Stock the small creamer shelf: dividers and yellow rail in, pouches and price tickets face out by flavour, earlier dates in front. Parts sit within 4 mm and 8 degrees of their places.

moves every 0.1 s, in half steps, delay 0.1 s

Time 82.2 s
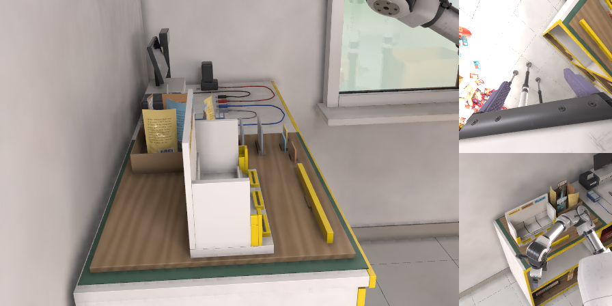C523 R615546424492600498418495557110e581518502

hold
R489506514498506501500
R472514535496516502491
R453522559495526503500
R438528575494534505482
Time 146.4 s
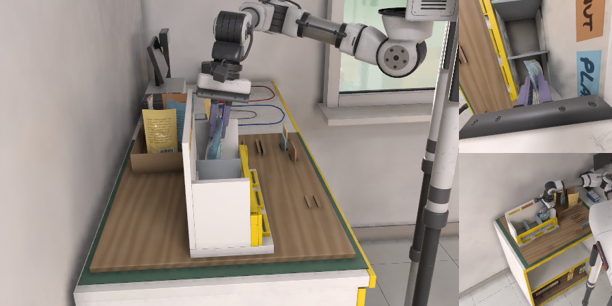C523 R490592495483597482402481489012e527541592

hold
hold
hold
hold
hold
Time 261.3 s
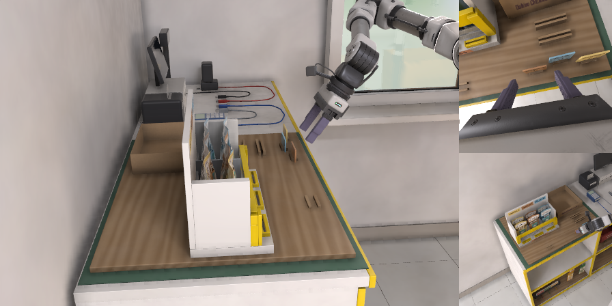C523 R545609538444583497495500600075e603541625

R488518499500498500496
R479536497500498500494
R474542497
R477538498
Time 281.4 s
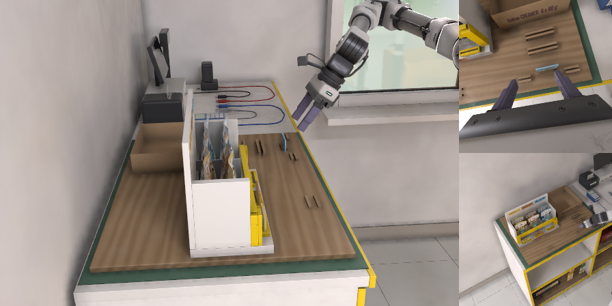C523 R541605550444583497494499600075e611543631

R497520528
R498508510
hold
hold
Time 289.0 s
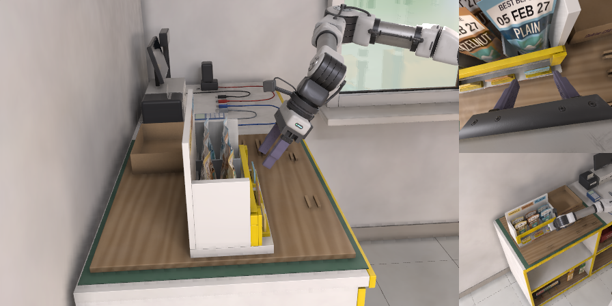C523 R517605495443582497494500600077e573547585

R512418435500500509500
R512416435501500511510
R512416435499500512500
R511418438499500512506
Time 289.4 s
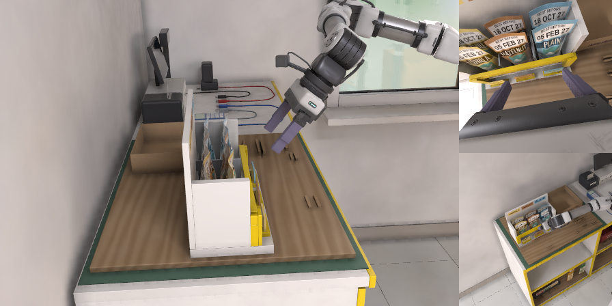C523 R520588482438578496494500600104e572539575

R509434447500500509500
R506452462
R504474480499500503500
R501490493
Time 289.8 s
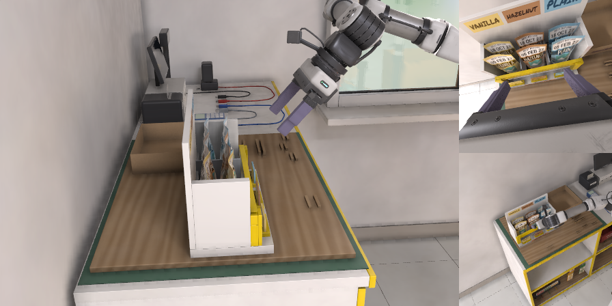C523 R522575472434575496494500600110e572533565

hold
hold
hold
hold
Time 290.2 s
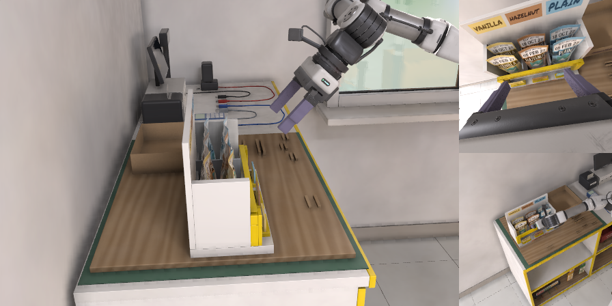C523 R522575472433574496494500600110e572532565

hold
hold
hold
hold
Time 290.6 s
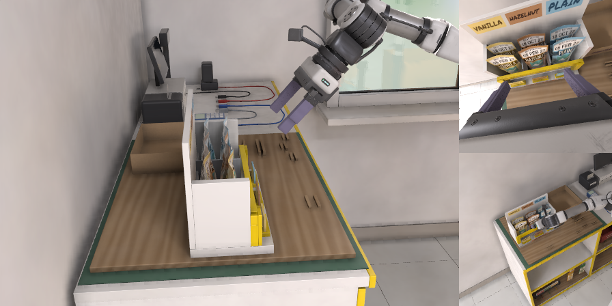C523 R522575472433574496494500600110e572532565

done
